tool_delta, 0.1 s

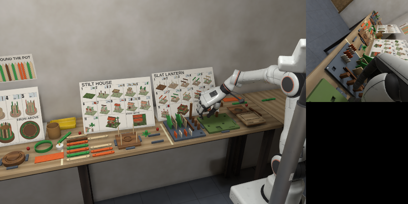R 304 791 1328, -9 94 33, -97 0 -25, 9, tips 21 44 177, 23 89 178, 8 61 105, -14 57 94, -30 55 84. Base. Camera 871, 0 46 89, 100 1 0

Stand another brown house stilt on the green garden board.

R525539499499500497501t500500500i499500500m500500500r500500500l500500500 B500500500
